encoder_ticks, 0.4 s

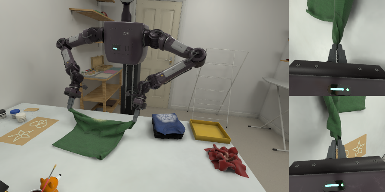R joints -6 75 -47 125 -6 -43 -5, 368 -256 112, 52 6 -85, 85 -2 52, 4. L joints 49 68 -107 126 -1 -53 9, 365 196 112, 53 -6 -85, -85 -2 -53, 3. Torso joints 827. Base. Camera 1106 424 548, -91 -22 -34, -26 96 7
1974,2897,1517,3467,1976,1555,1991,4,2604,2822,833,3477,2031,1440,2146,3,827,0,0,2048

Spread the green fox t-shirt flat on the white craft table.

1940,2897,1484,3466,2049,1551,1941,5,2576,2815,802,3475,2090,1432,2107,5,827,0,0,2048
